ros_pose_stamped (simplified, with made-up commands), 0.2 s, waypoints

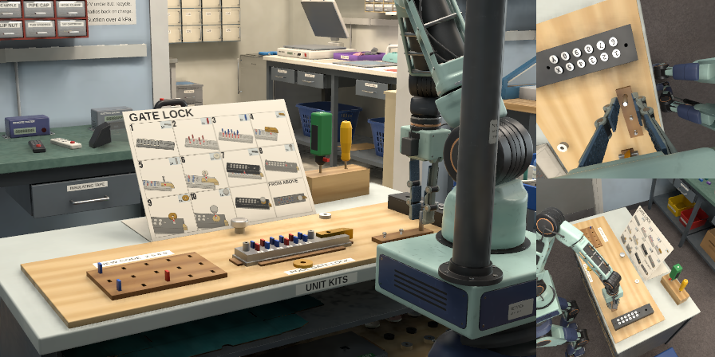R 379 -179 943, 0 0 -100, -100 0 0, 30. Base. Camera -841 912 1395, 84 -49 -23, -50 -86 0
pose: {position: {x: 0.3790, y: -0.1786, z: 0.9431}, orientation: {x: -0.708, y: 0.707, z: 0.000, w: 0.001}}
gripper: {position: 0.0297}
base: {forward: 0.0000, left: 0.0000, turn_left: 0.000}

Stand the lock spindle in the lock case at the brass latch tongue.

pose: {position: {x: 0.3798, y: -0.1790, z: 0.9431}, orientation: {x: -0.707, y: 0.707, z: 0.000, w: 0.001}}
gripper: {position: 0.0000}
base: {forward: -0.0001, left: 0.0002, turn_left: 0.000}
